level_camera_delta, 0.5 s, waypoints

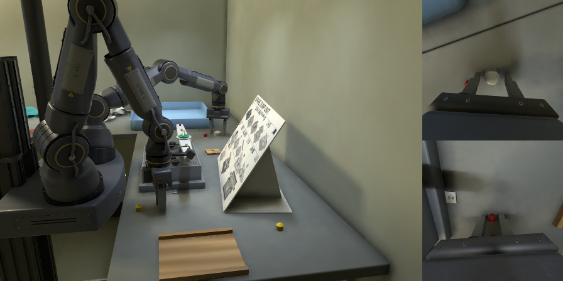R -138 437 784, 0 100 0, 34 0 -94, 28. L 38 430 1514, -1 100 0, 98 1 -22, 55. Base. Camera 451, 0 30 95, 100 -1 0

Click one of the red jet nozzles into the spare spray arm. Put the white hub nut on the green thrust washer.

R500499500500500499472 L500505500500500500458 B500500500
